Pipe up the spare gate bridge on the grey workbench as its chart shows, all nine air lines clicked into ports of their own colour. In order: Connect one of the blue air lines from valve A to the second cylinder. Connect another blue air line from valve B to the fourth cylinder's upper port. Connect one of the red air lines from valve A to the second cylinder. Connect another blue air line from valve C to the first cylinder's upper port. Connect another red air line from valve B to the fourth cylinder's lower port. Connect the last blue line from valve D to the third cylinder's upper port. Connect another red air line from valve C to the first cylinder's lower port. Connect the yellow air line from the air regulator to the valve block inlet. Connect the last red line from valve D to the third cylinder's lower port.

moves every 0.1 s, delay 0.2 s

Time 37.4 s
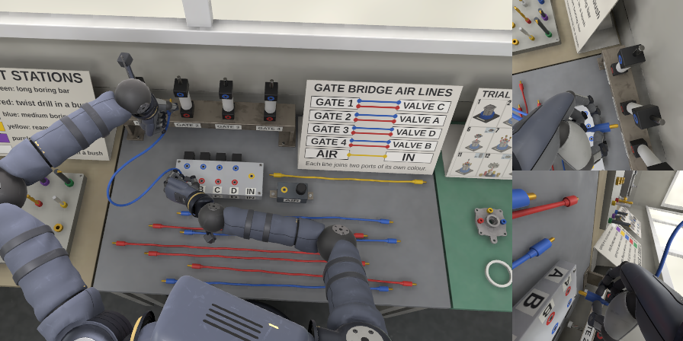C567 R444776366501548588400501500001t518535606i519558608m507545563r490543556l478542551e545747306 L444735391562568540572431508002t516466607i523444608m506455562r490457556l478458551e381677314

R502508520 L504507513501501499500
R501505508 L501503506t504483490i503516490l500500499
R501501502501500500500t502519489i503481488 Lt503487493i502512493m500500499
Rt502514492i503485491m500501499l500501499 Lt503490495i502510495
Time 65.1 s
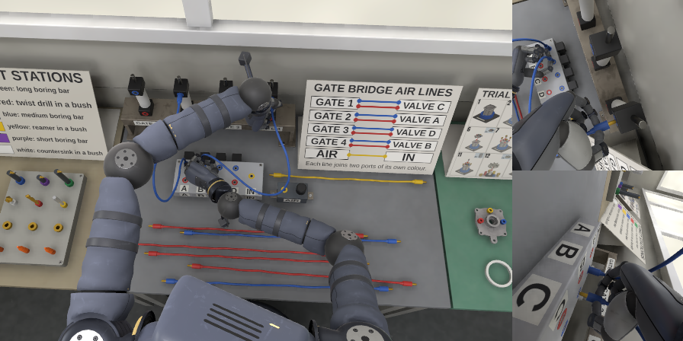C567 R457782380504542591400494507002t518534606i519557608m507546562r490544555l478542550e551749303 L510742398566566537570428502002t519466606i520443607m506454562r490457555l478458550e435687331

R500502500 Lt501489495i501510494m500501501l500501501
Ri501490494r500500501l500500501 Lt501487494i501512493
Rt502512494i502488492 Lt502485492i502514491
Rt502514493i503486491 Lt502484491i502515490
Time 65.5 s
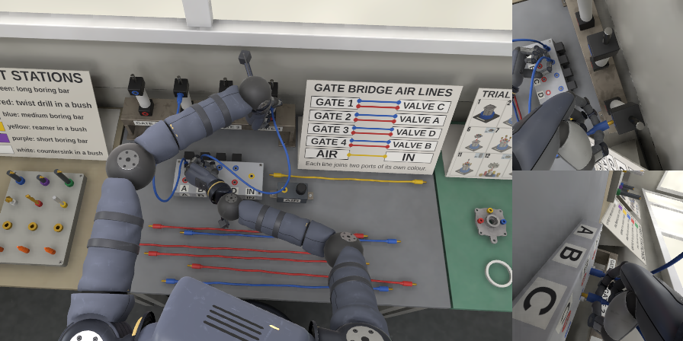C567 R457783380504541591400494507002t517534606i519557608m507546562r490544555l478542550e551750303 L510742399566566537570428503002t519466606i520443608m506455562r490457555l478458550e436687331

Rt502516491i503485490 Lt503482489i503517488
Rt503518490i504483489 Lt503481489i504518488
Rt503520488i504482487
Rt503521488i504481487 Li504517488
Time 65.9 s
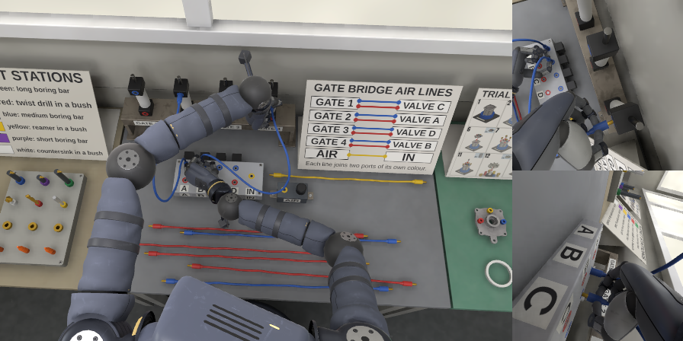C567 R457783380504542591400494507002t517534606i518556608m507546562r490544556l478542551e551750303 L510742399566566537570428503001t519465606i519443607m506455563r490457555l478459551e436687331

R500504500 L499499504501499500500
R500508499 L497498508502498500500
R501511499 L496497511
R502511500 L497497513
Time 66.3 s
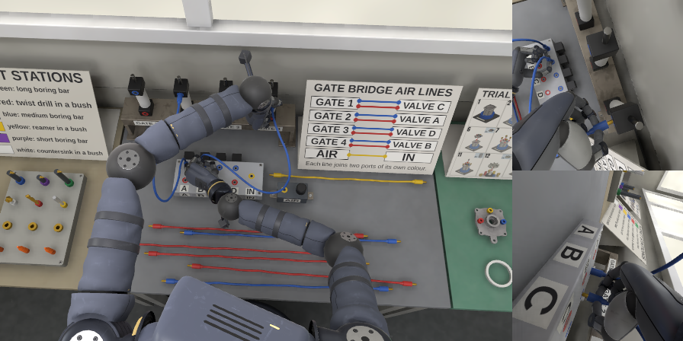C567 R457784380504541591400494507001t517535606i519557608m507546562r490544556l478542551e551750303 L510742399566565537570428502001t519465606i518443607m506455563r490457555l478459551e436687331

R502512499 L498497513
R503513499 L499496513
R503513500 L499496514t503483489
R504513502 L499498514
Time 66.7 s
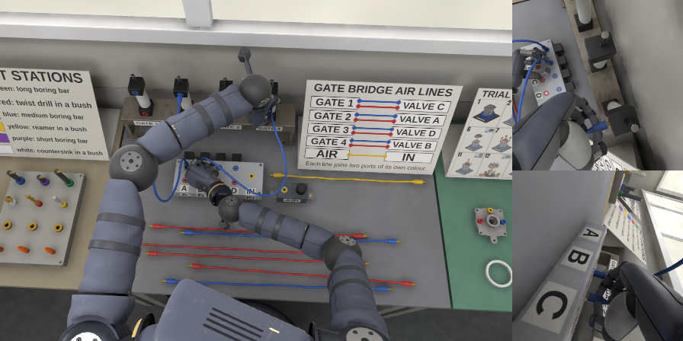C567 R457785379504540591400494507001t515535606i518557608m507546562r490544556l478542551e550751301 L510742401565565538570429503000t517464605i518441608m506455563r490457555l478459551e438687331

R504513503 L500499513
R503513504 L500500512
R502513504 L500500513
R502511503 L498500513
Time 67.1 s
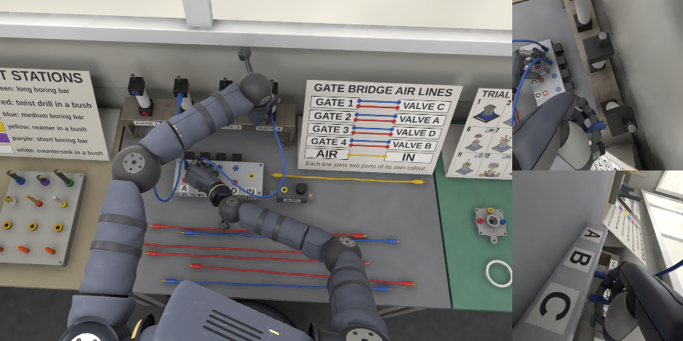C567 R457786379504541591400493507001t514535606i518557609m507546562r490544556l478542551e550752301 L510741402565565539570428503000t515462604i518440608m506455563r490457555l478459551e439688331

R502508501 L498499510
R501504502 L498500506
R501501502 L498501502
R500498502 L498502499
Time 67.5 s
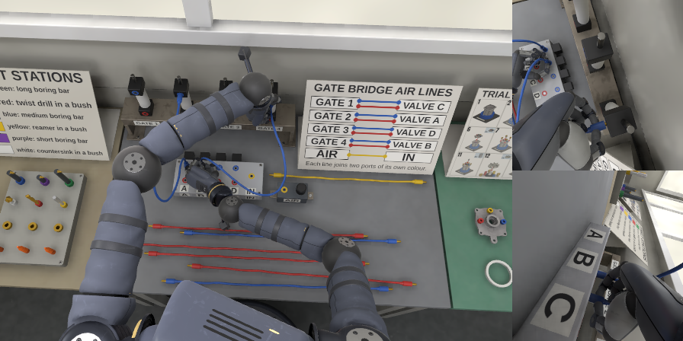C567 R457787379504541591400494507001t515535606i518557609m507546562r490544556l478542551e550752301 L510742402565565539570428503000t515463605i518440608m506455563r490457555l478459551e439688331

R500497501 L498502498
Rt503518489i504482488
Rt503519488i504481487
Rt503520487i504481486
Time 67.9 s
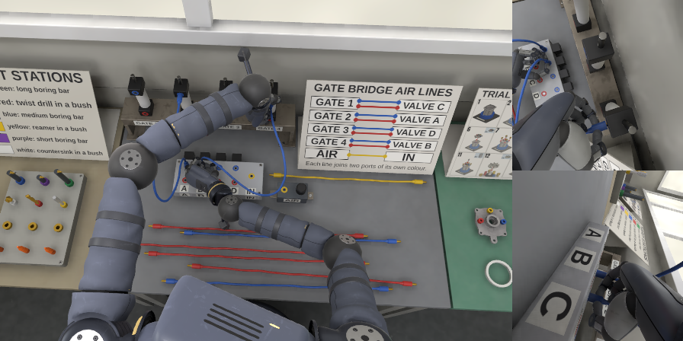C567 R457786379504542591400494507001t517535606i518557608m507546562r490544556l478542551e550751301 L510742402565565539570428502001t517464605i518442607m506455563r490457555l478459551e437687331

hold
hold
Rt501511494i502489494 L499499502
Rt499500500i500499500 L499498506
Rt500498500i500501500 L501498509
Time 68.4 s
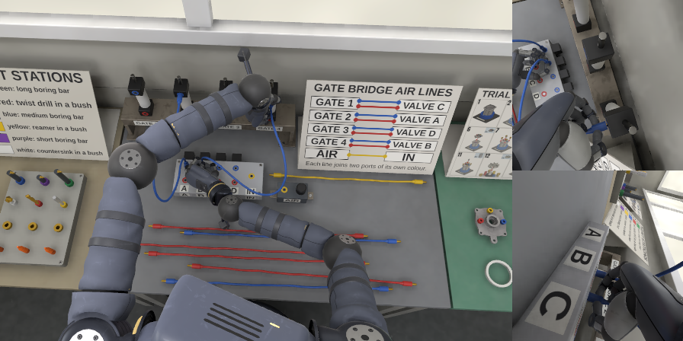C567 R457786379504542591400494507001t517535606i519557608m507546562r490544556l478542551e550751301 L510742402565565539570428502001t517464605i518442607m506455563r490457555l478459551e437687331

Rt500497500i499502500 L502499511
Rt500497499i499503499 L502498510
L502496509
R500502502i499503500 L501495509
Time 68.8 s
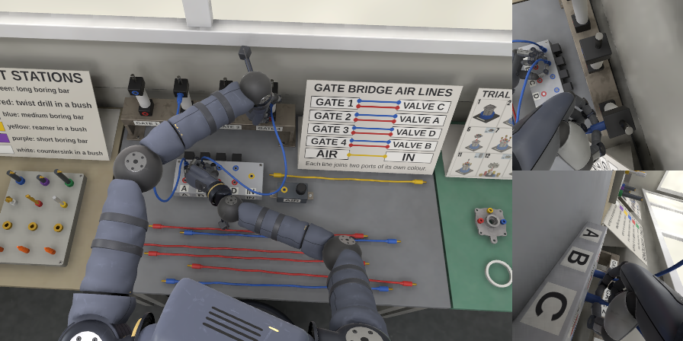C567 R457785379504541591400494507005t517532607i519559609m507546562r490544556l478542551e550751301 L510742403565565539570429503000t515464604i518441607m506455563r490457555l478459551e440688331

Rt500501500m500499505r500500503l500500503 L499494509
Ri499501499m500498507r500498506l501498505 L497495509
Rm500498507r500497507l501497504 L496496509
Rm499499506r500498505l501498504 L497498509
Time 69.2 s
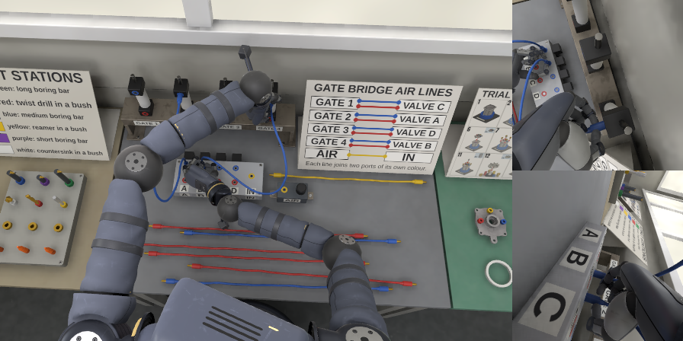C567 R457785379504541591400494507008t517531606i518562609m507545565r490543558l478542553e550751302 L510742403565566538570429503000t515463604i518441608m506455563r490457555l478459551e440688331

Rm499500505r500500502l501499504 L498499510
Rm500500502r500500502l500500503 L499499511
Rm500500502l500500502 L500498511
L500499507
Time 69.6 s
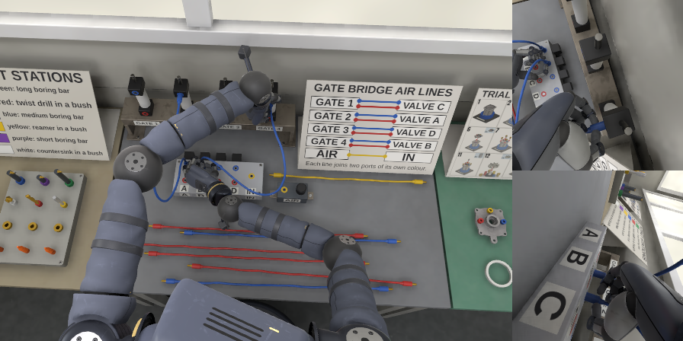C567 R457785379504541591400494507006t517531606i518563608m506543573r490541564l479539558e550751302 L510742403565565538570429503000t515463604i518441608m506455563r490457555l478459551e440688331

Rr500499501 L499500503
L498501500
L498501498
hold
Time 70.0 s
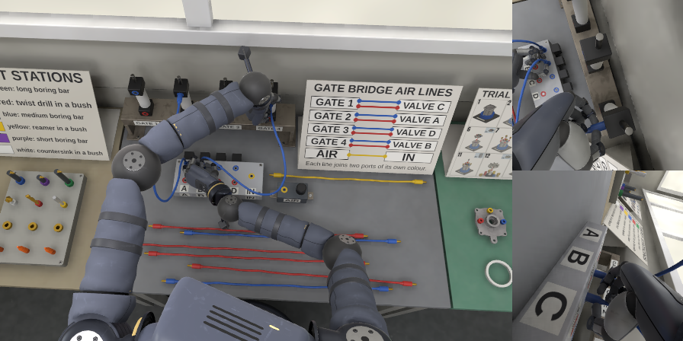C567 R457785379504542591400494507006t517531606i518563608m506543574r490540566l478539560e550751302 L510742403565565539570428503000t515463605i518441607m506455563r490457555l478459551e439688331

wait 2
R500500500 Lt502490495i502510495
Lt499500500i500501500
Lt500502500i500499500
Lt500503500i499497500
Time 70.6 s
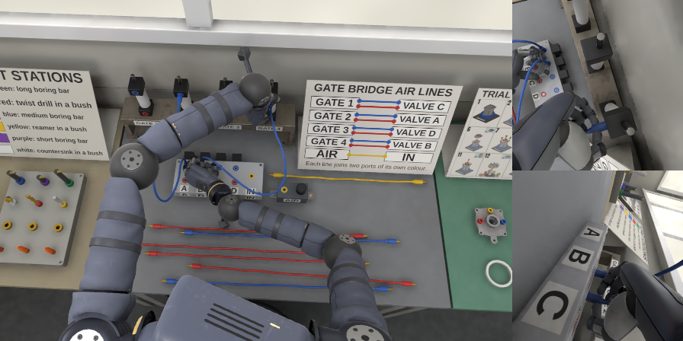C567 R457786379504542591400494507006t517531606i518563608m506543574r490540566l478539560e550751302 L510742403565565539570428502001t516465605i518442607m506455563r490457555l478459551e438687331

Li500498499
hold
R499497492 L496496497
R499492479e509501497 L488487492
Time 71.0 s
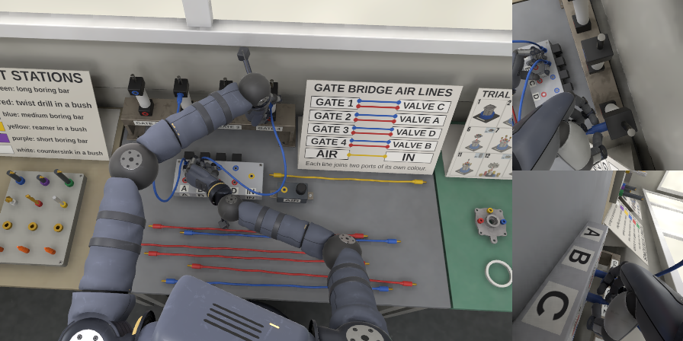C567 R457786379504542591400494507006t517531606i518563608m506543574r490540566l478539560e550751302 L510742403565565539570428502006t516468605i518439607m506455563r490457555l478459551e438687331

R498490465e512504493 L479478487i500499500m500500501r500501501l500500501
R497489456e512509489 L474473482t501500500m500501505r500502504l501501504
R497490451e509512486 L474473477499499500500m500502507r500503505l501501503
R497492451e507512484 L476476472498497501500t501501501m500501507r500502506l501502505
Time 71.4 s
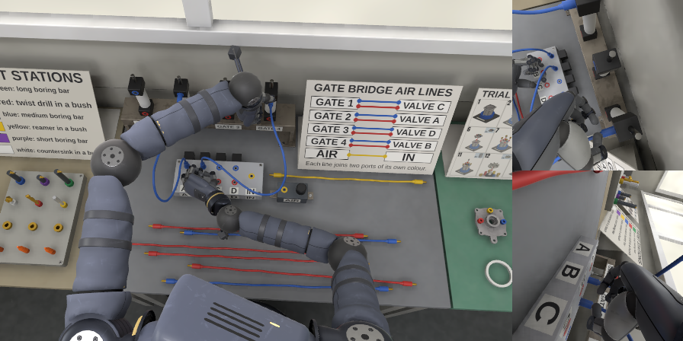C567 R457782369504542591400494507006t517532606i518563608m506543574r490540566l478539560e554752300 L503736399565565539570428502006t516468605i518439607m506455563r490457556l478459551e430684331

R499492451500500500500e505511484 L477482468497494503500m500500506r500501503l500500503
R501491451499499499500 L478489466496490505500m500499504r500500502l500500503e480481492
R510492458496497497500 L478495466495488506500t501500500m500500502r500500502l500500502e486483493
R523493470493493494500 L478499468494487506500m500500501
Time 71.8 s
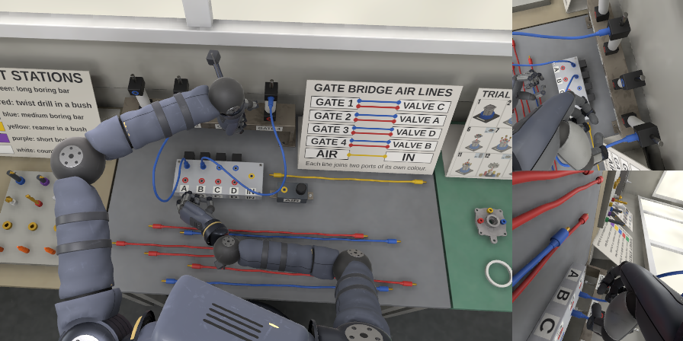C567 R456778347504542591400494507006t517532606i518563608m506543574r490540566l478539560e557757293 L492727386561568542571430509006t517469606i518438607m506457572r490460562l478460557e415676328

R532495482491491491500 L478500470493486507500m500500501r500500502
R535497491490490490500 L478501470493486507500r500500502l501500501
R536497495489489490500 L478500470494486507500
R536496496489489489500 L477500470494486507500
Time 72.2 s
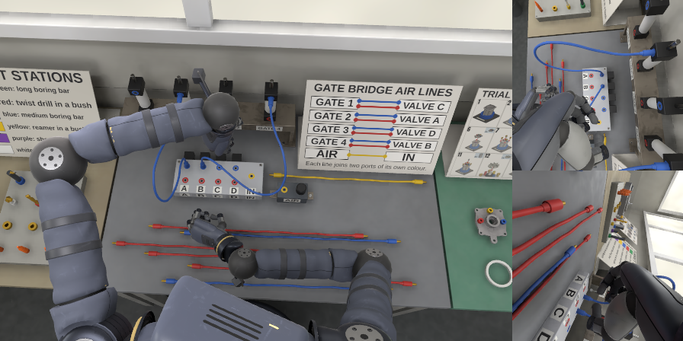C567 R466776334499551586400504496006t517532606i518563608m506543574r490540566l478539560e568754293 L482726372545576547573439529006t518469606i518438607m506457574r490460564l478460558e409670326

R536496496489489489500 L477500470493486507500r500500501
R537497497489489490500 L477501470493486506500
R537497497489489490500 L477501470494486506500
R536496497488490490500 L477500470494486507500
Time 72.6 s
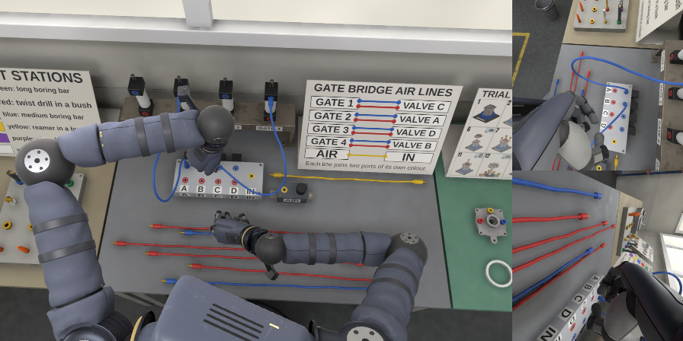C567 R482775332494564576404518478006t517532606i518563608m506543574r490540566l478539560e584737299 L471726359528584547571449549006t518469606i518438607m506457574r490460566l479460559e405667323

R536496497488490490500e523451503 L478500470494486507500e493493494
R536496496489489490500 L477500470493486507500
R536496497489490490500 L477500470493486507500
R536496497489490490500 L477500470494486506500e489495493
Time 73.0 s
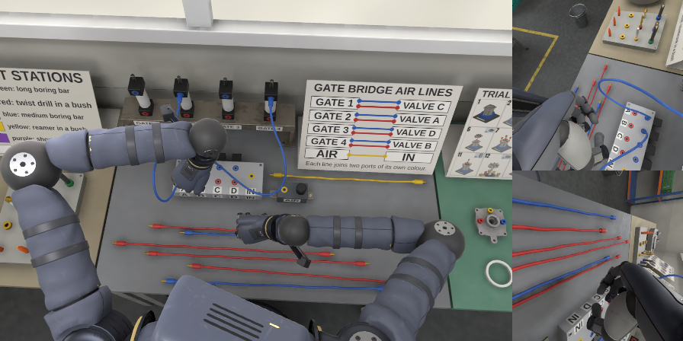C567 R498775329494577564413527459006t517531606i518563608m506543574r490540566l478539560e596718301 L460727346510589544563460567006t518469606i518438607m506457574r490460566l479460559e401664321

R536496497489490490500 L477503471494486506500e491488490
R536496497489490490500 L478506471494486507500e492490491
R536496497489490490500 L480514474494486507500e493501497
R536496497489489490500 L484526479494487506500e493510502
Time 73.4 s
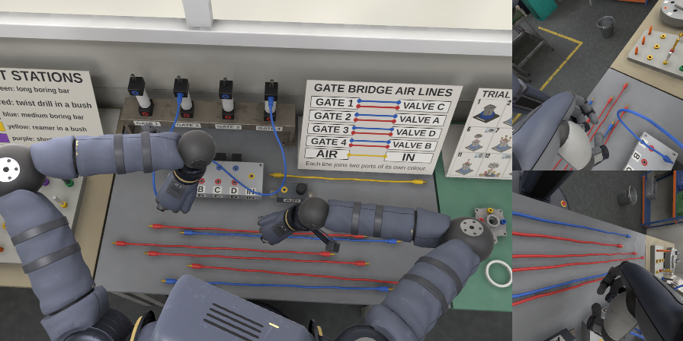C567 R513774326497586551425531442006t517531606i518563608m506543574r490540566l478539560e603703298 L450728332493593536550472582006t518469606i518438607m506457574r490460566l479460559e396661317

R536496498489489490500 L487537484495489505500
R536496497489490490500 L490542487495491504500
R535497498489490490500 L492542489496492504500
R533500499489490490500 L492542490497492504500e500529509
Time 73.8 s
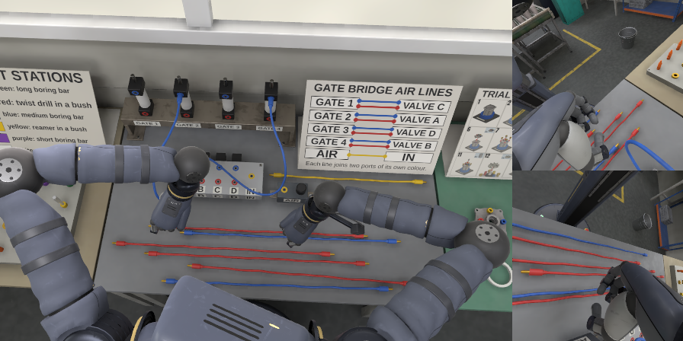C567 R529772324503593536441531425006t517531606i518563608m506543574r490540566l478539560e607698295 L442740323479594526536483592006t518469606i518438607m506457574r490460566l479460559e394665317

R529503500490490490500 L492542490497492503500
R523507502491491491500 L492543490496491503500
R519510504492492491500 L492543490496491503500
R517512504492492491500 L492543490497492504500
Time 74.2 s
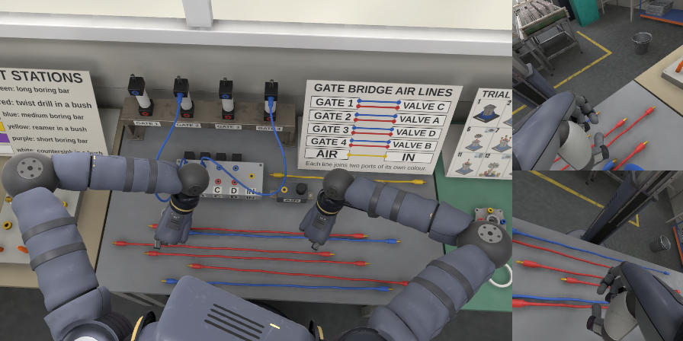C567 R543773322512597523458525413006t517532606i518563608m506543574r490540566l478539560e607696294 L439759318471594518525490596006t518469606i518438607m506457574r490460566l479460559e394677321

R517513504491492492500e487500515 L492542490497492504500
R517514504491492492500e486501515 L492542491497492503500
R517513504492491491500e487505513 L493538500497493503500
R516514503492491492500 L495530514498494502500
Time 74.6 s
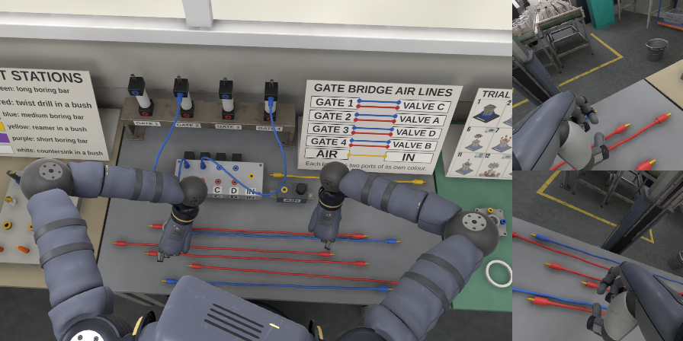C567 R551779323521597512472518406006t517531606i518563608m506543574r490540566l478539560e603697300 L435778313463593508513497599006t518469606i518438607m506457574r490460566l479460559e395690324

R517514504492492492500 L498519526499496501500
R517514504492492492500 L501507532
R516513503493492492500 L502500532500500500500
R514511502494492493500 L502498529500500500500
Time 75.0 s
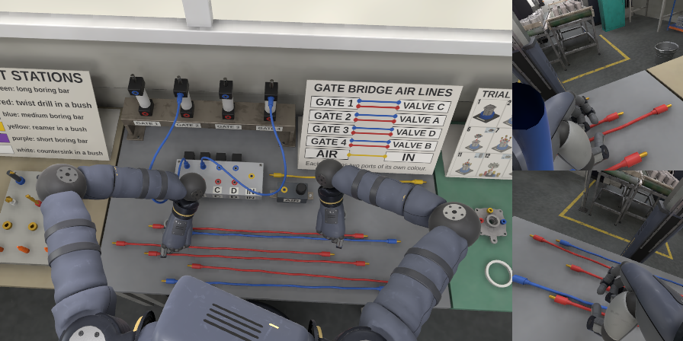C567 R559785325532595503486508401006t517532606i518563608m506543574r490540566l478539560e597700305 L433789320460592502505500600006t518469606i518438607m506457574r490460566l479460559e398699325

R509508501495494495500 L501498521
R504504501
hold
hold
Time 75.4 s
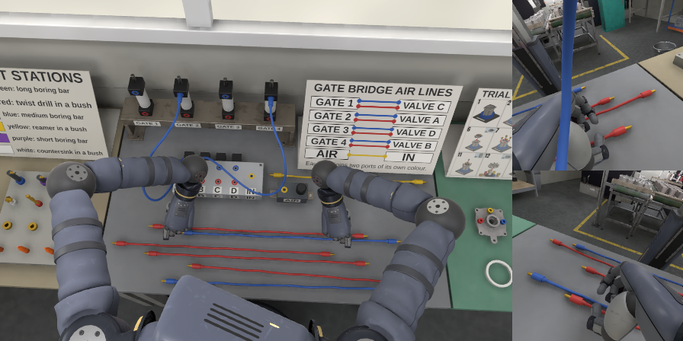C567 R565789325540592499497500400006t517532606i518563608m506543574r490540566l478539560e592704309 L433789331460592502505500600006t518469606i518438607m506457574r490460566l479460559e402700327

L500499500
hold
R501500500t501497500i500502500 Lt500503500i499497500
R506503499 L498502500
R513507498t500498500i500502500 L496503500
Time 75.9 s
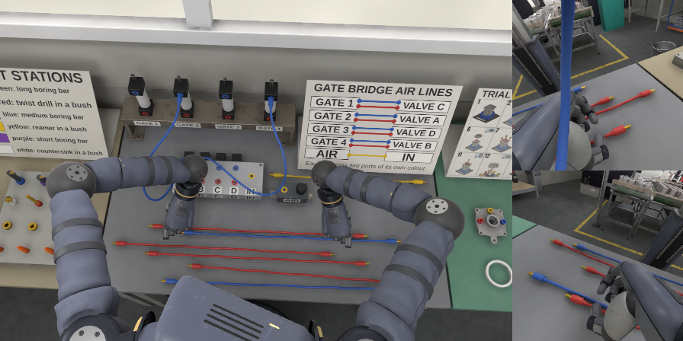C567 R565789325540592499496500400006t517532606i518563608m506543574r490540566l478539560e591704309 L433789331460592502505500600006t518469606i518438607m506457574r490460566l479460559e402700327

R517511497 L494504500
R517512497 L494504500
R511513498e500504499 L493505500
R504514501500499499500e494504504 L493505500
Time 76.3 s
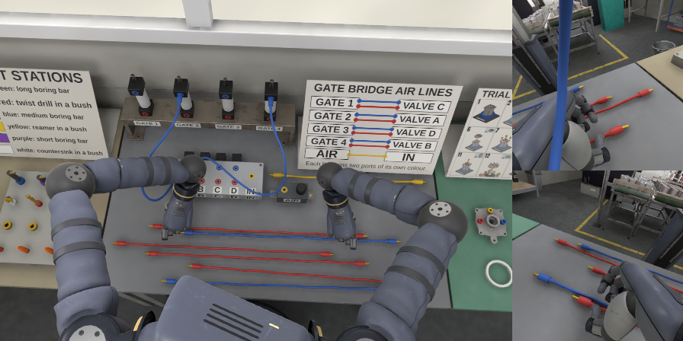C567 R569792325540592499496500400010t517529606i518565608m506543574r490540566l478539560e594705307 L432790331460592502505500600011t518471606i518435607m506457574r490460566l479460559e402700326

R500510511500496499500 L492505500
R499503520500494500500 L492506500
R499499515500495500500 L493505501500500501500
L494506500
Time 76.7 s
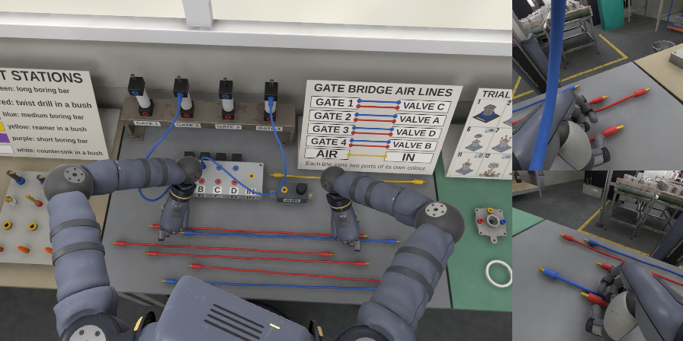C567 R573798326541591500499500400010t517529606i518565608m506543574r490540566l478539560e592707308 L429792331460592502505500600011t518471606i518435607m506457574r490460566l479460559e400701326

R501501496 L497509500e497512497
R500502492 L499513500
R500504494 L499514500
R500506498 L500511500
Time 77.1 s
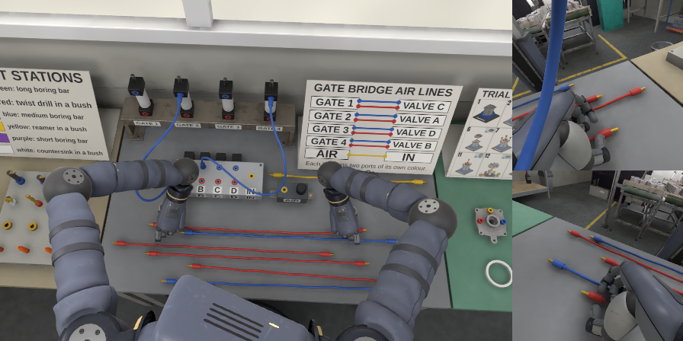C567 R572798330541591501503500400010t517529606i518565608m506543574r490540566l478539560e590707309 L426795332459591502505500600011t518471606i518435607m506457574r490460566l479460559e399704325

R500506500 L500507500
R500504500 L500504500
hold
Li500500501
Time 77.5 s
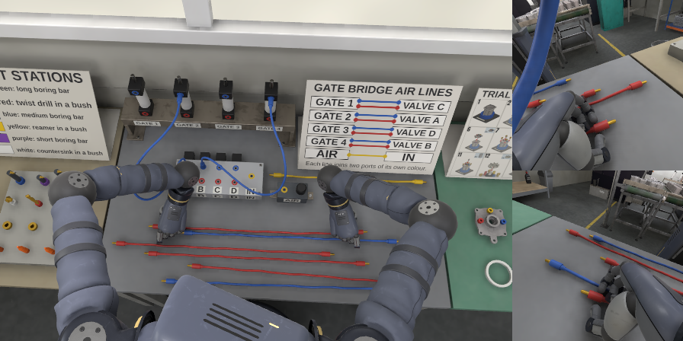C567 R572799328541591501503500400010t517529606i518565607m506543574r490540566l478539560e590709309 L426800332459591502505500600011t518471606i518435607m506457574r490460566l479460559e400707325

Ri499500501
hold
Rt500504500i500497501 Lt499496501i500504501
Rt500505500i500496500 Li500505500
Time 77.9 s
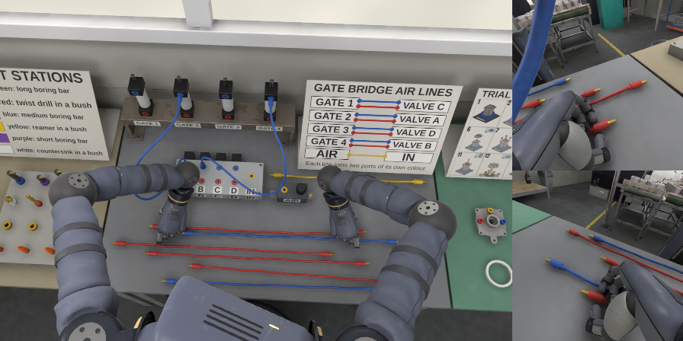C567 R572800328541591501503500400010t517529606i518565607m506543574r490540566l478539560e590709309 L426800332459591502505500600011t518471606i518435607m506457574r490460566l479460559e400707325

Ri500496500 Lt500496500
Ri499500500 Lt500497500i501505500
Rt500501500i500501500 L500502500i501505500
Rt500501500 Lt499500500i500500501
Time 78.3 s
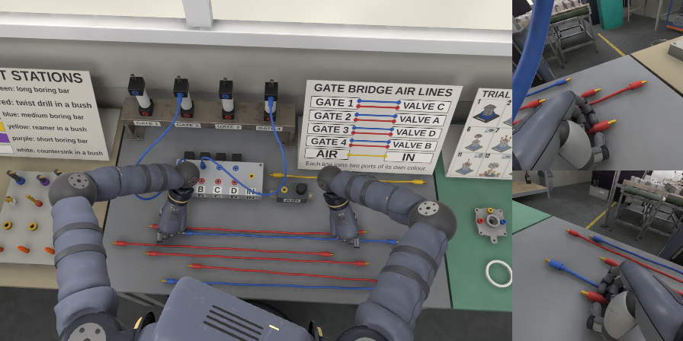C567 R572799328541591501503500400005t517533606i518563608m506543574r490540566l478539560e590709309 L426800332459591502505500600005t518468606i518439608m506457574r490460566l479460559e400707325

Rt500502500 Lt500495497i501506497m500500499r500500499l500500499
Rt500502500 Lt501487492i502512492m500500497r500500497l500500497
R500502501t500502500 Lt502481489i504517488
Rt500502500 Li504516490m500500497r500500497
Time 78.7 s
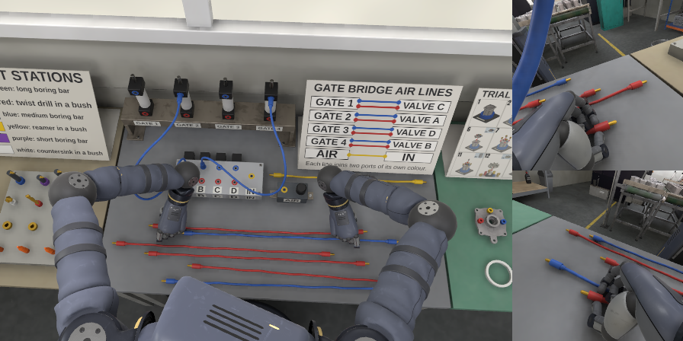C567 R572800328541591501503500400004t517535606i518564607m506543574r490540566l478539560e590709309 L426800332459591502505500600003t518467606i519442608m506457574r490460566l479460559e400708325

Ri499501501 Lt502483491m500500497r500500497l501499498
Li504517491m500500497r500500497l501499498
Rt500499500 Lt502482490i504518490m500500497r500500497l500499498
Rt501503497i501493498m500500499r500501499l501500499 Lm500500497r500500497l500500498
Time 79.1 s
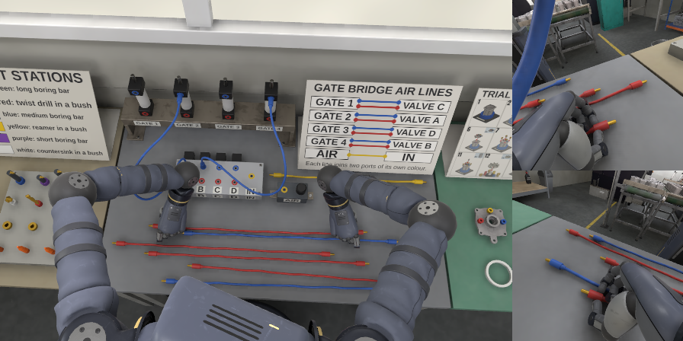C567 R572800328541591501503500400002t517537606i518565607m506543574r490540566l478539560e590709309 L426800332459591502505500600001t518465605i519443606m507456570r490460562l479460556e400708325

Rt502511493i503486494m500500497r500500497l501500497 Li504518489m500500497l500500498
Rt503517489i504481490
R500501501m500500497r500500497l501500497 L500500501m500500497r500499498l500499498
R500497501m500500497r500500497l501501497 L500496501
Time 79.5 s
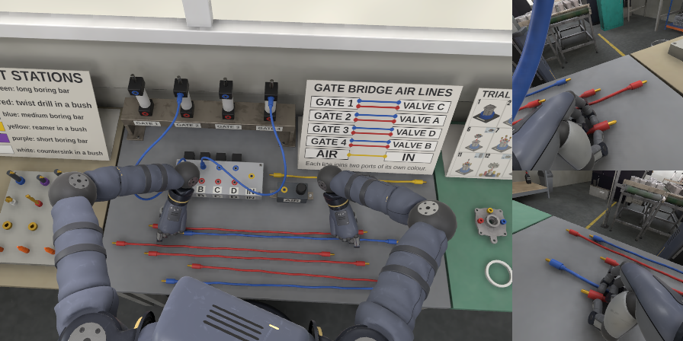C567 R572800328541591501503500400000t518538605i518562606m506543573r490540565l479539559e590709309 L426800331459591502505500600000t518465605i519443607m507456566r491460559l479459553e400708325

R499491501t502517490m500500497 L501490500t502483491i504516490m500499498
R498484500t502515491i503484492m500500497r500500497l500500498 L502484499t501487493i502512492r499499499l500499499
R497481499t501511493i502488494m500500497l500500498 L503481499t501492496i502508496m500499499r499499499
R497487499t500506496i501492496m500500497r500501497l500500498 L502487500m500499499r499499499
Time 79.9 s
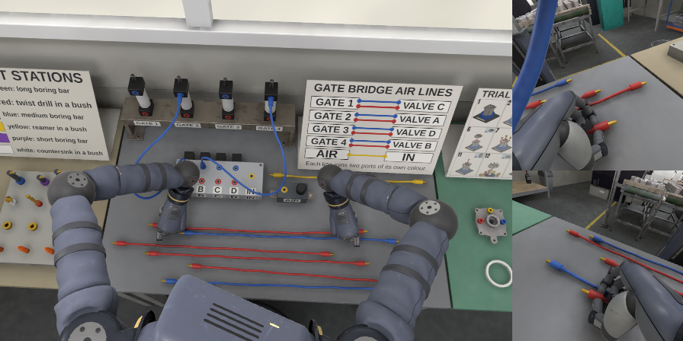C567 R572798328541591501503500400000t518539605i518561607m506543569r490540561l479540555e590708309 L426798332459591502505500600001t518465606i519443607m507456563r491459557l479458551e400706325

Ri500493496m500500497r500501497l500501498 Lr500498499
Rm500500497 L500500500
Rt501508496i502492497m500501498r500501499l500501499 L500500500
hold
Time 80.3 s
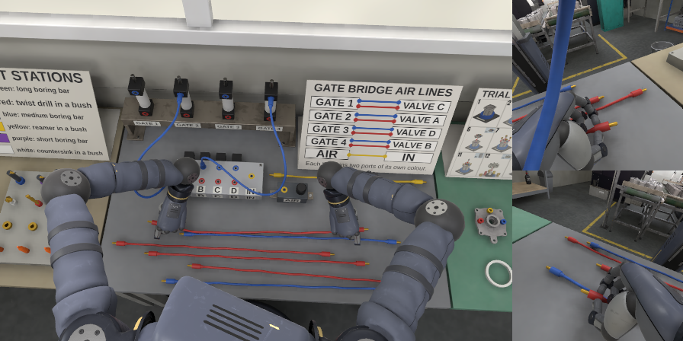C567 R571793328541591502503500400000t518538605i518561607m506543565r490541558l479540552e592705308 L427793332459591502505500600002t518466606i520443608m507455562r490458556l478458551e398703325

Ri502492496m500502499r499502499l500501499
Rt501510495i501491495
hold
R499497500501501501500t501511494i501490495 L500499498
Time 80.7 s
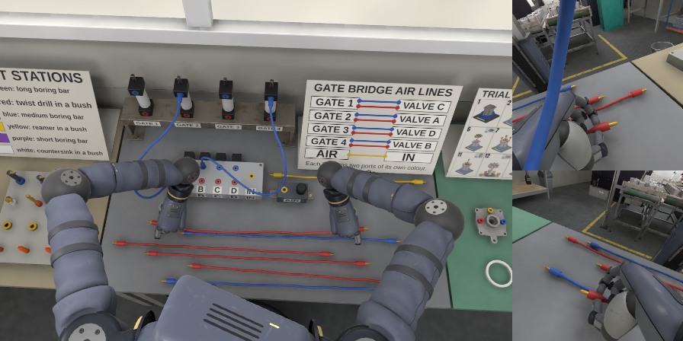C567 R571793328541591501503500400000t518538605i519561607m506544563r490542556l478541551e592705308 L427793332459591502505500600002t518466606i520443608m507455562r490457555l478458551e398703325

R495485500503504504500 L502492486501502499500
R491470501506507507500 L503484473502504498500
R488460500509509509500e521476484 L504478464502505497500
R486456499510511510500e522473482 L504474462503507497500
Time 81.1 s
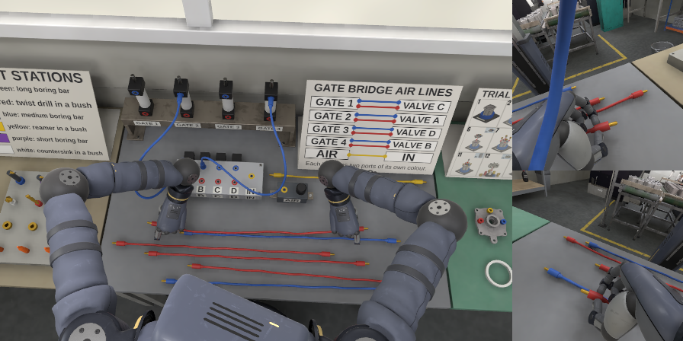C567 R570790328539592502501502400000t518538605i518561607m506545562r490543556l478542551e594703307 L427792329460591503506499600002t518466606i520443608m507455562r490457555l478458551e397702324

R485456500510512510500 L503467472504510495500
R486457500510511510500t501513493i502488494 L501461487504512494500t503489494i501510494m500500501
R484458501510511511500t502515491i503486492 L500457506505513494500t503487493i501512493e487468491
R480465501510511511500t502516490i503484491 L498459518505514494500t503485492i502514492
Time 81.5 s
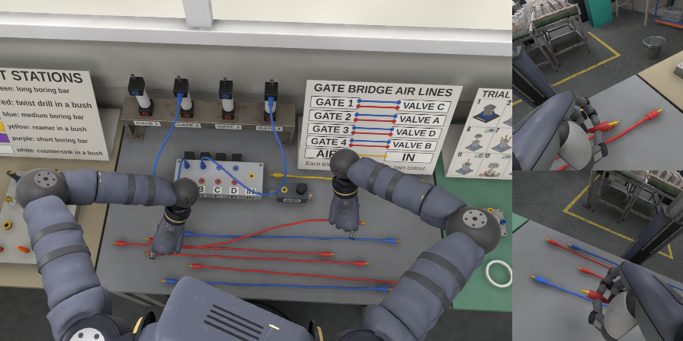C567 R564772329526596511484515403000t518538605i518561607m506545562r490543556l478542551e603693299 L429780315466593512518493598002t518466606i520443608m507455562r490457555l478458551e389694321

R472477502510511510500t502517489i503483490 L497459524505515493500t502486492i501513492
R464489502509511510500t503518488i501482489 L497459525506515493500t502489494i501510494m500500499
R456500502510511511500t502516490i501484490 L497459525506514494500t502490495i502508495
R452508501510511511500t503518488i504483489e496505506 L497459525506514494500t502488494i502510494
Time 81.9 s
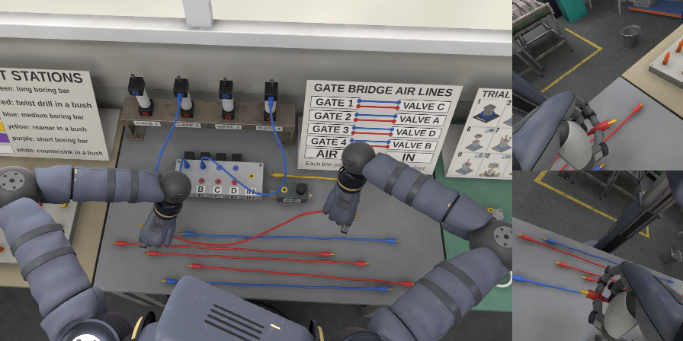C567 R554757330514596523465526410000t518538605i520561608m506545562r490543556l478542551e609688292 L429762321480594526537483591002t519466606i519443607m507455563r490457555l478458551e383681316

R451510501510511511500i504482489e494505509 L497459525506515494500t500488494i501512494
R451510501511511511500e493507510 L497460524506515494500t499490495i500510495
R450511501511511511500e490508513 L497462525506514493500
R450511502511511511500e486509516 L497466528506514493500t501489495i502511494m500500501
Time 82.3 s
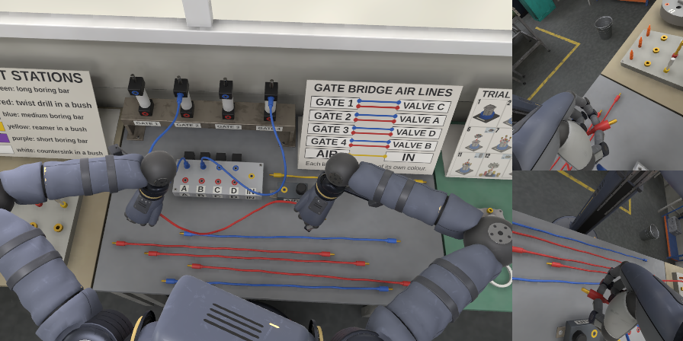C567 R534759331504593535446532422000t518538605i518561607m506545562r490543556l478542551e607690295 L429743333496593537554470579002t519466606i520443608m507455562r490457555l478458551e376673309

R450511502511511511500e484511518 L498476532507515494500t501490496i502510495
R451512501510511511500 L499486536507515494500t501489495i502511494e495499494
R451511501510511511500 L500494540506515493500t502487493i501513493
R450511501511511511500 L500500543506514493500t502489494i502511494
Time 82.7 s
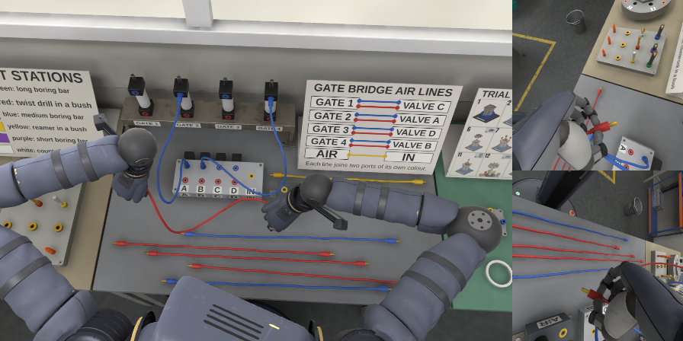C567 R512763332498587550429533438000t518538605i518561607m506545562r490543556l478542551e601693302 L428729345515588545566458562002t517466606i520443608m507455563r490457555l478458551e372670303

R449511501511510511500 L500504543506514493500t502487493i502512493
R449511501511510511500 L500505544507515493500t503485491i502514491
R450511501512511511500 L500505544507515493500t503483490i503516490
R450510501512512512500 L500505543507515493500t504481489i501517489e503508506
